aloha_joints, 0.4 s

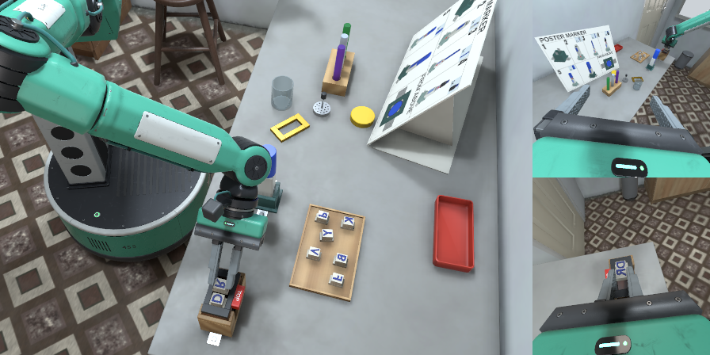R joints 0 119 -34 108 -109 76 131, 333 -757 118, -26 -65 -72, -93 36 0, 20. L joints 63 36 -26 113 -83 78 -12, 551 97 365, 22 -87 -45, -97 -23 -4, 110. Torso joints 547. Base. Camera 362 -1108 931, 7 56 -83, 99 -11 1
[1.106, 0.629, -0.460, 1.975, -1.453, 1.359, -0.202, 1.00, -0.001, 2.077, -0.596, 1.882, -1.894, 1.332, 2.290, 0.18, 0.547, 0.000, 0.000, 0.000]

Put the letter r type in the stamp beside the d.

[1.106, 0.630, -0.460, 1.975, -1.452, 1.359, -0.202, 1.00, -0.013, 2.060, -0.596, 1.875, -1.910, 1.327, 2.300, 0.08, 0.547, 0.000, 0.000, 0.000]
